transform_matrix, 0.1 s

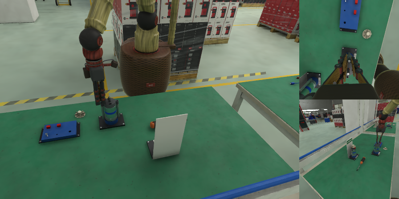R 515 -318 151, 0 0 -100, -98 -22 0, 13. Base. Camera 1233 -266 677, -77 20 -60, 22 98 4
matrix: 0.217 -0.976 -0.003 0.515 -0.976 -0.217 0.000 -0.318 -0.001 0.003 -1.000 0.151; gripper: 0.013
base: 0.000 0.000 0.000

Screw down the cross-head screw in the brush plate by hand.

matrix: 0.701 -0.713 -0.004 0.518 -0.713 -0.701 0.000 -0.317 -0.003 0.003 -1.000 0.151
